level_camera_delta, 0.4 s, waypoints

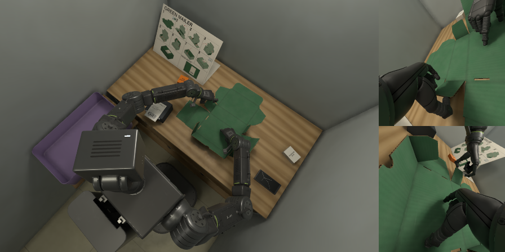R 210 1193 327, 0 100 1, -39 -1 92, 62, tips 12 -13 102, 12 88 104, 5 37 62, -9 34 56, -18 33 50. L 122 1158 529, 10 99 1, -99 10 -5, 29, tips 12 -11 90, 13 -68 91, 5 -37 62, -8 -34 56, -18 -32 50. Base. Camera 1223, 1 95 32, 100 -1 0

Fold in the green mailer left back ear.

R501514498498500500485t501507501i501486503r500500501l500500500 L488507512500500488498t503499499i500500500m500500499r500500500l500500500 B500500500
